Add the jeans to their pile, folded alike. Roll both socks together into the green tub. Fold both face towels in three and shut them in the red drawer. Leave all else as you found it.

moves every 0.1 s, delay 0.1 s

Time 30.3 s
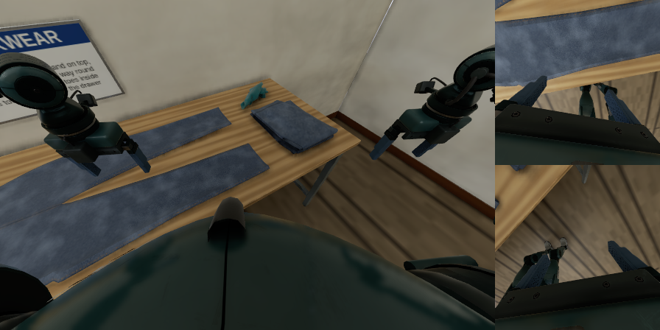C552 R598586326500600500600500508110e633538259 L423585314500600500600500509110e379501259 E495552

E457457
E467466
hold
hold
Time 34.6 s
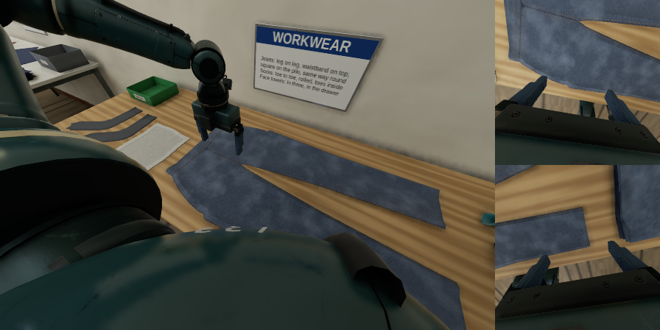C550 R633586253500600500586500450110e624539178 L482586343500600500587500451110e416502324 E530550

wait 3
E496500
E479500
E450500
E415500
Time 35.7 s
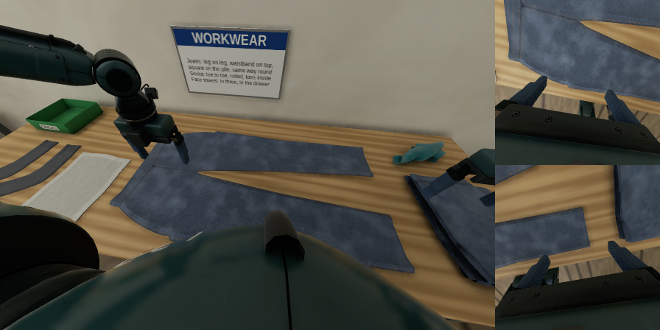C550 R612586307500600500600500491110e636539236 L438586325500600500600500492110e386502279 E505550

E383500
E415500
E451500
hold
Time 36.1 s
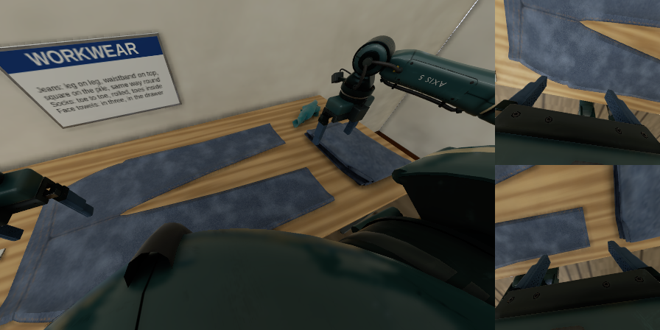C550 R560586354500600500591500542110e616539303 L400586281500600500590500544110e378502215 E475550

hold
hold
hold
hold
hold
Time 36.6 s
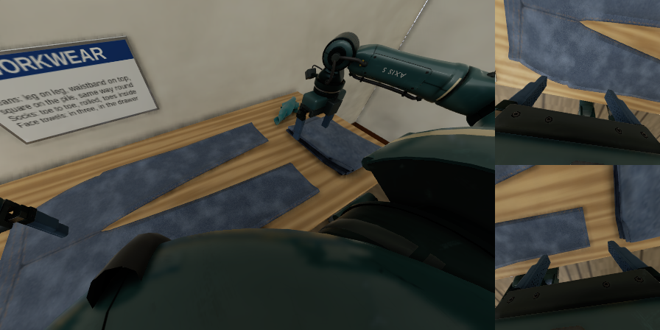C550 R551586358500600500587500549110e611539312 L397586273500600500586500550110e380502206 E470550

hold
L498499500
L493497501502498501500
L486495502503497502500
L479493503504496502500
L472491503506494503500e501501485
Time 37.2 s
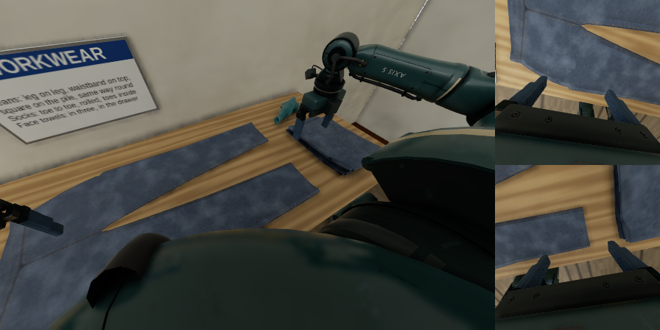C550 R551586358500600500587500549110e611539312 L394584274498600502585500552110e380502204 E470550

L466489502507493504500e502502481
L461487500508492504500e502505478
L456485498509491504500e501509475
L452485496510490505500e501511474
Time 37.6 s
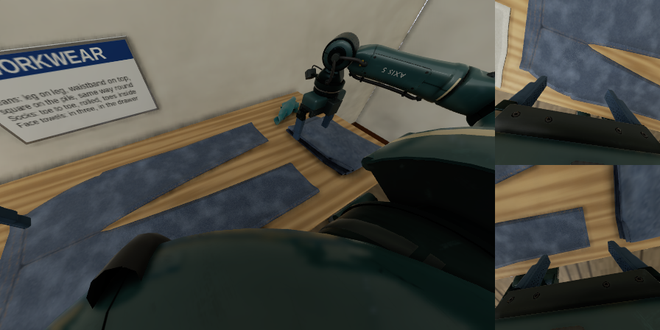C550 R551586358500600500587500549110e611539312 L378579274492599513579498562110e380505193 E470550

L449486492510489505500e501515474
L447487489510488505500e501519474
L446489486510488504500e500523476
L447494483510489504500e500525478
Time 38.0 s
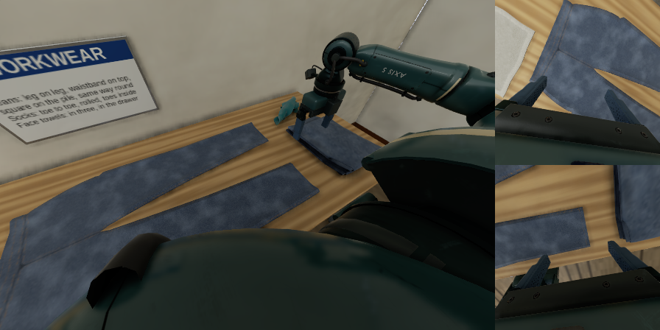C550 R551586358500600500587500549110e611539312 L359574271484596525569493572110e381510184 E470550

L448499482509489504500e500528480
L451503482509489503500e498532486
L455508484508490502500e498533489
L458514488507492502500e497536494
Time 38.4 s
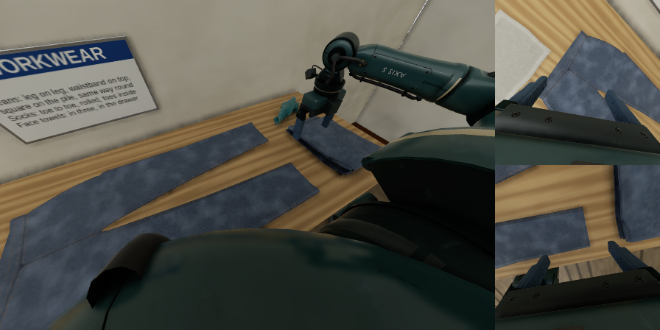C550 R551586358500600500587500549110e611539312 L337572264475590534557485581110e380523176 E470550

L463519493506494501500e495536500
L467522499505495501500e494536507
L472523506504496501500e493534513
L477523513503498501500e493530518
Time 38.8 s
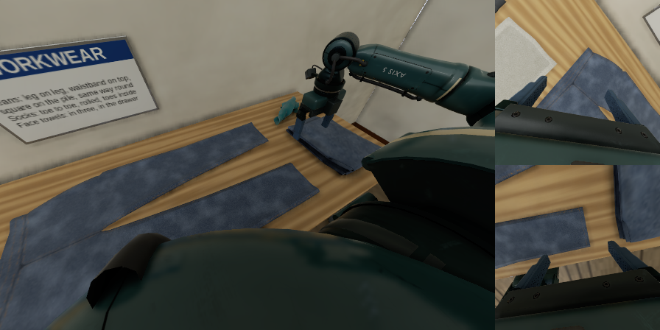C550 R551586358500600500587500549110e611539312 L319582260470586541549477584110e378542177 E470550

L481521520502500502500e492526524
L485518525501502503500e493523526
L488515530500503503500e493517530
L490510533499503504500e492510533
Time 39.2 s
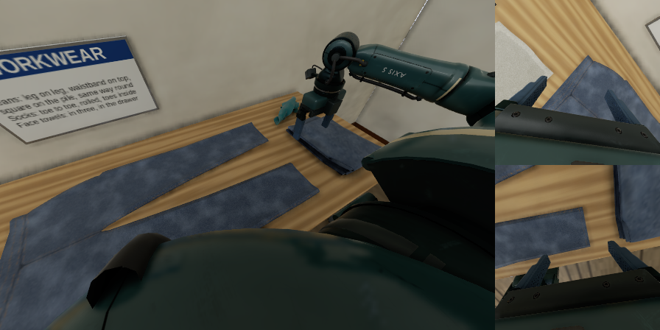C550 R551586358500600500587500549110e611539312 L312589268468585543550476584110e376550185 E470550

L491504535498504505500e494507533
L493500536498505506500e495504533
L495496536498505507500e495500533
L496491534498505507500e497498530
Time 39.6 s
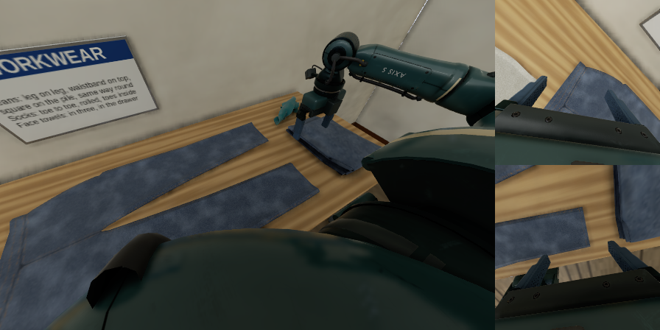C550 R551586358500600500587500549110e611539312 L308592282466584543556482581110e373554200 E470550

L496488531497505507500e498494528
L497487527497504507500e498493526
L497486524498503507500e499493522
L498486521498503506500e500493519
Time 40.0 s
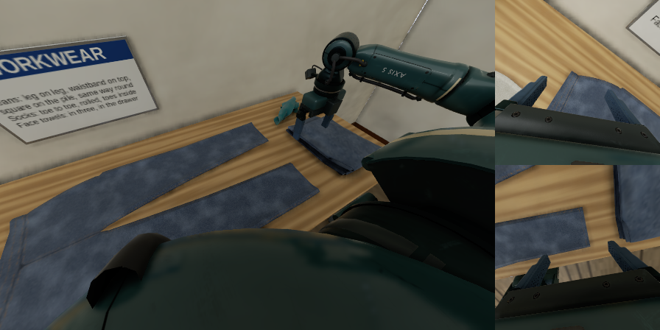C550 R551586358500600500587500549110e611539312 L306588296460582542563491577110e372552212 E470550

L498486517498503505500e500492516
L498489513498502504500e501493512
L498492509499501504500
L499495505
